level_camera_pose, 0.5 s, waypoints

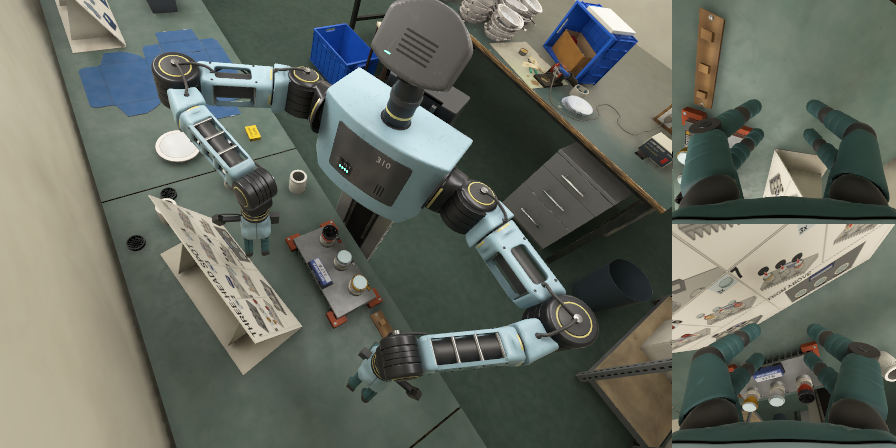R -57 760 394, 0 100 -1, -20 1 98, 47, tips 19 -32 131, 19 32 131, -19 31 131, -19 -31 131. L 227 792 96, 0 100 0, -60 0 -80, 46, tips 19 31 131, 19 -31 131, -19 -32 131, -19 31 131. Base. Camera 944, 17 84 52, 98 -19 0
R486690348500600499480501598047t500500500i500500500m500500500r500500500 L557698274500600500440500420046t500500500i500500500m500500500r500500500 B500500500

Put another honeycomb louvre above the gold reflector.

R457663353500600500572500569048m500501500r500499500 L557698274500600500440499420046t501500500
